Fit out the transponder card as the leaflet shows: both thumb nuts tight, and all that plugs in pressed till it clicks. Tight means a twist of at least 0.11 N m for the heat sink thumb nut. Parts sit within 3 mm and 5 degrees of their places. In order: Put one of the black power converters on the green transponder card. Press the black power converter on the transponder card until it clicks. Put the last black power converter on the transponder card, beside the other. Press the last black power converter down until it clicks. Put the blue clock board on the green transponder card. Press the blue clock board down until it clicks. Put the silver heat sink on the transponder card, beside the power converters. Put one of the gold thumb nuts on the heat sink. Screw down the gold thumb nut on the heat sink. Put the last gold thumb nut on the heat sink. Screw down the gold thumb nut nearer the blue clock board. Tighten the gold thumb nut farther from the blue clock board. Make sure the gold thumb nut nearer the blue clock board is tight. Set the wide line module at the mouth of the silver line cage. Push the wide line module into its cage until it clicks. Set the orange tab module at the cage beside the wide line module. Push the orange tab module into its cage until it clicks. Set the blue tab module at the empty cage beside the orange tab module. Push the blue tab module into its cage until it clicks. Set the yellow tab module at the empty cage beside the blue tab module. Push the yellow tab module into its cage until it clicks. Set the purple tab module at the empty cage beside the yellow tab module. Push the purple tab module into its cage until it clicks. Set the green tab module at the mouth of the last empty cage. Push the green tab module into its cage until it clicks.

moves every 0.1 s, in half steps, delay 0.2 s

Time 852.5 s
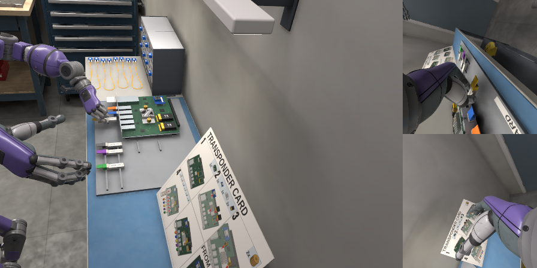C538 R451600366572527564557530424096t515488623i521606624m504606625r487607622e383636311 L428693513562577516475500597005t515466624i515438625m507455563r490458556e325645550

L507500505
L503498502
L502500501
hold
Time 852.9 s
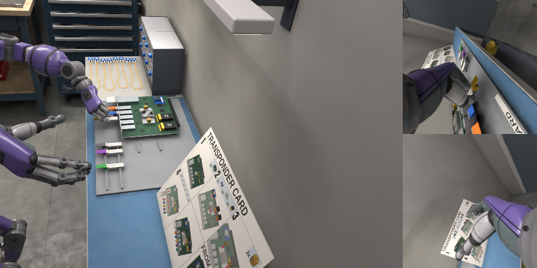C538 R451600366572527564557530424096t515488623i521606624m504606625r487607622e383637311 L429693514561577516474500597005t515466624i515438625m507455563r490458556e325645550

L500500500
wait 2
L500500500499498502500
L502500501
L502500501499500502500
L504500501
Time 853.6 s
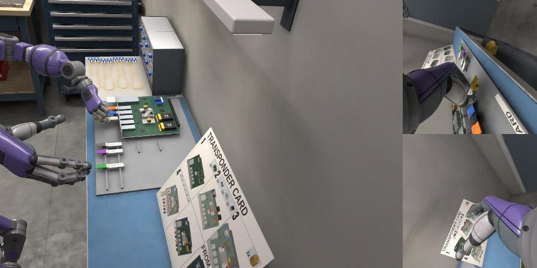C538 R451600366572527564557530424096t515488623i521606624m504606625r487607622e383637311 L429693514561578516473501596005t515466624i515438625m507455563r490458556e326646550

L508500503
L510500503
L509500504
L508502503t500488496i502514495r500499500
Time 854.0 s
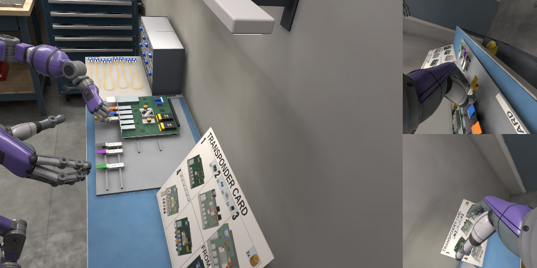C538 R451600366572527564557530424096t515488623i521606624m504606625r487607622e383637311 L430693514560578516474501596004t516466624i515438625m507455563r490458556e327647549

hold
hold
L500500503
hold
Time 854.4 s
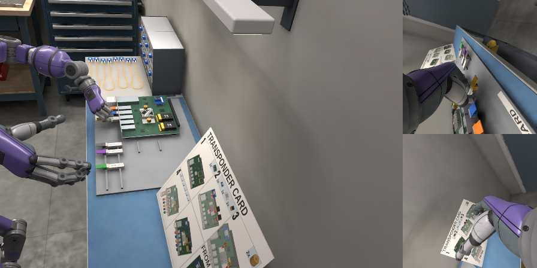C538 R451600366572527564557530424096t515488623i521606624m504606625r487607622e383637311 L431693514560578516474501596004t515466624i515438625m507455563r490457556e328647549

hold
L509500504
L518500506
L520502507
L520502507
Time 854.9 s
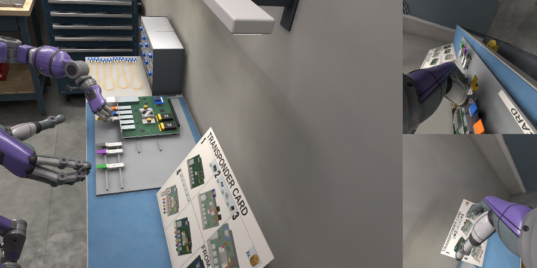C538 R451600366572527564557530424096t515488623i521606624m504606625r487607622e383637311 L433693515560578516474501596004t515466624i515438625m507455563r490457556e329649549

L515500506
L511500505
L509502504
Lt498489497
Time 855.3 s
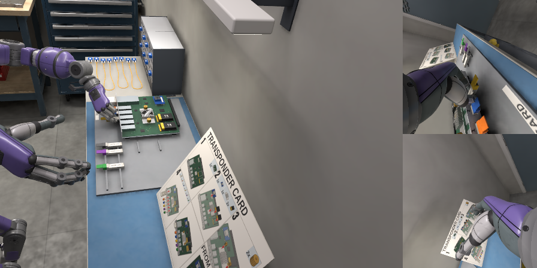C538 R451599366572526564557530424096t515488623i521606624m504606625r487607622e383637311 L435693515560578516474501596004t517466624i515438625m507455563r490457556e331650548

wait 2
Lt499494498i501507498
Lt500500499i500499500
Lt500501500
Lt499502500i500499500
hold
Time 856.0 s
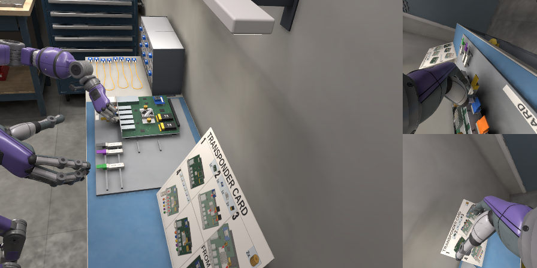C538 R451600366572526564557530424096t515488623i521606624m504606625r487607622e383637311 L436693516560578516473500596005t518466624i515436625m507455562r490457556e332650548

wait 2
L505502503t497503501
L505500503t497504501
L505494503t496504501
L505482503
L505466503t495505500
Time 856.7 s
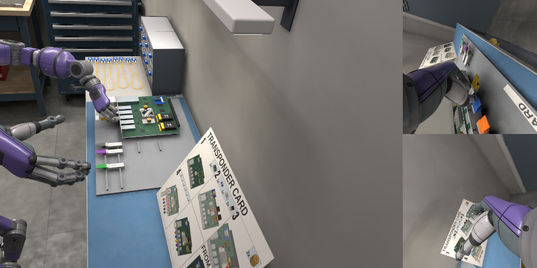C538 R451600366572527564557530424096t515488623i521606624m504606625r487607622e383637311 L436692516560578516473500596006t519466624i515436625m507455562r490457556e332650548

L502462501t496504500m500500501
L500470500t498503500m500500502r500501502
L500480500m500501504r500502504
L500490500m500500504r500501505
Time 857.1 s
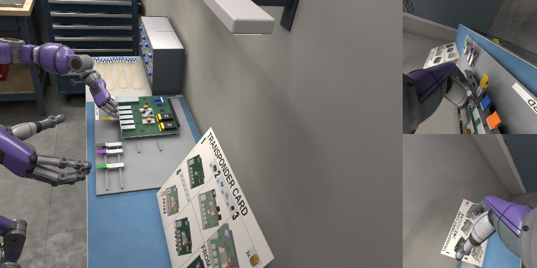C538 R451600366572527564557530424096t515488623i521606624m504606625r487607622e383636311 L436685516560578516473501596010t515471624i515436625m507455563r490457556e332648549

Lt501500500m500500505r500501505
Li500499500m500500504r500501505
Lm499499504r500501505
Lt500501500i500497501
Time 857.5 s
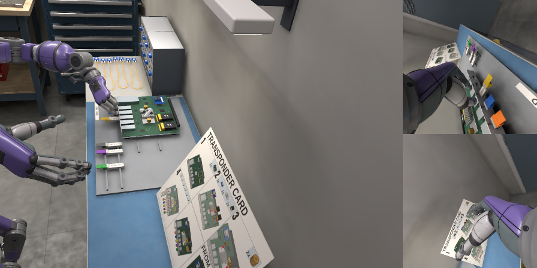C538 R451600366572527564557530424096t515488623i521606624m504606625r487607622e383637311 L436684516560578516474501596011t515471624i515436625m507456569r490459562e332648549

Lt499510502i500488503m499500513
Lt499524502i503475502m499490535
Lt500534500i506467499m499461550
Lt501531497i506473497m499446541
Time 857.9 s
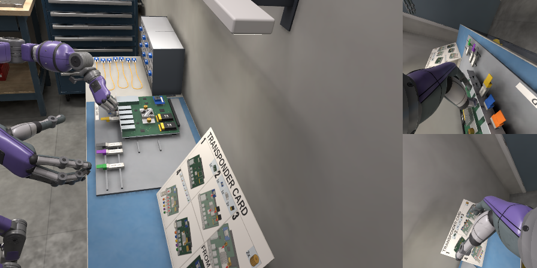C538 R451600366572527564557530424096t515488623i521606624m504606625r487607622e383637311 L436684516560578516474501596027t515481626i516422628m505456585r490460566e332648549

Li506484496m501452519
Li503494498m502471503
hold
hold
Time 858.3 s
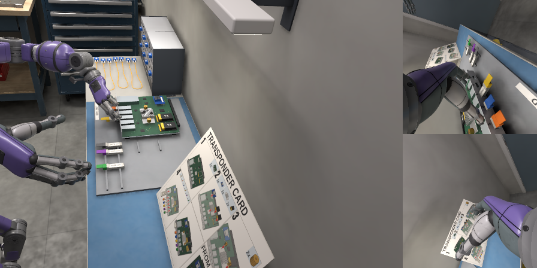C538 R451600366572527564557530424096t515488623i521606624m504606625r487607622e383637311 L436684516560578516474501596096t515511623i523397625m506399626r490460566e332648549

L500498497497486505500t500496501i500503500m500504499
L501496496495472511500
L499494494490456517500t500494501m500505500
L498496496484446518500t499495500m500505500
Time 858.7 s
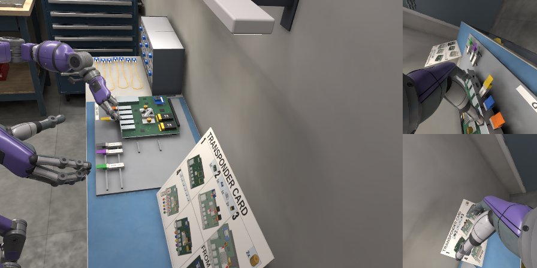C538 R451600366572527564557530424096t515488623i521606624m504606625r487607622e383637311 L436684516555581520464501593094t516509624i523403627m506398625r490460566e333647549

L498496496482440519500
L496496495477436518500i501495498m500502500
L495496497475436514500t500487502i500499500m500506501r500500499
L495500497475438511500t500500501i501498498m500500501r500500501
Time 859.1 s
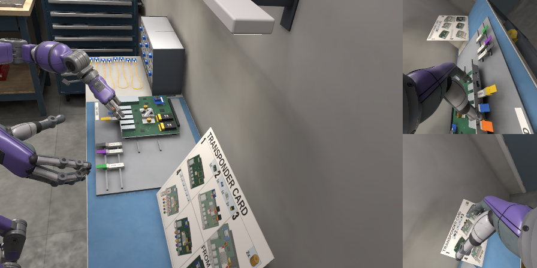C538 R451600366572527564557530424096t515488623i521606624m504606625r487607622e383636311 L435683515532590528428504569085t515504624i523405627m506402625r490460566e336649548

L496500499474438509500t500502500m500499500
L496500499473438508500t500506499r500500501
L494500498473438503500
L493500500474442499500
